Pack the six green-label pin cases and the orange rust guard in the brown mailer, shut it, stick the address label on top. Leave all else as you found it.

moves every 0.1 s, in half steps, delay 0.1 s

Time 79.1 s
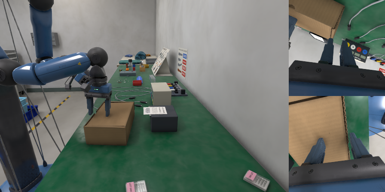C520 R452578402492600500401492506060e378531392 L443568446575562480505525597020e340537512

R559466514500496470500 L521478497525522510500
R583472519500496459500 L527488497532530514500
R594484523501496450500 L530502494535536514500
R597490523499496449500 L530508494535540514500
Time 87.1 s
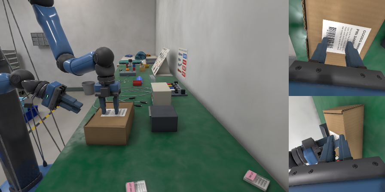C520 R437567392586550495450587503014e308542382 L463577407503600500600497493044e402533458

L500512530
L501512516
hold
hold
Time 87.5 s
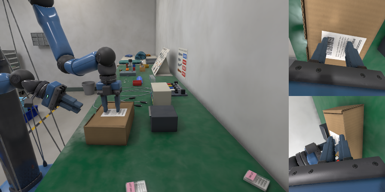C520 R437567393586550495450587503014e308542382 L463579411503600499600497493044e401534460

hold
hold
hold
R494474470501502516540 L502464514501500489536
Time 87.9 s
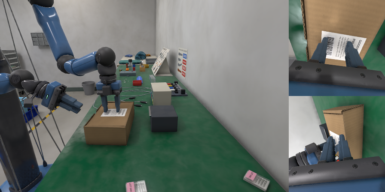C520 R437567392586550495450587503014e308542382 L463579411503600500600497493044e400534460

R484448441502502528540 L501426531498500477500
R479438435503500533540 L498422554498500474500
R480442440501498531540 L494436576500498473500
R488462463500498521540 L493444587500498473500
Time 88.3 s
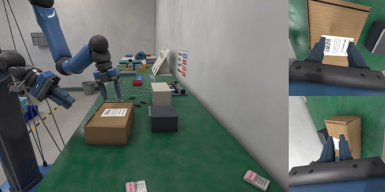C520 R433555379573568495432573505029e316544387 L463564423522598499597478494068e393539468

R496486487500500508540 L492448583500500476500
R499498499499500501536 L495468551499500484500
R500500500500500500500 L498490518
hold
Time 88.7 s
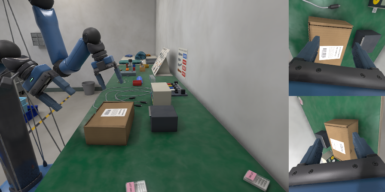C520 R432554378571571496430571504080e318544387 L462557434533594498594467494080e386542474

hold
L501500499
hold
hold
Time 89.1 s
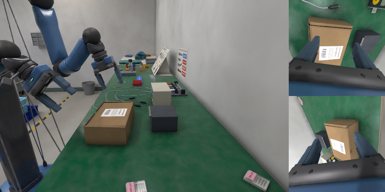C520 R433554378571571496429571505080e318544387 L462557434533594498594467494080e386542474

hold
hold
hold
hold
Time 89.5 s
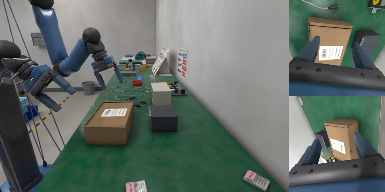C520 R433554378571571496430571505080e318544387 L462557434533594498594467494080e386542474

hold
hold
hold
hold
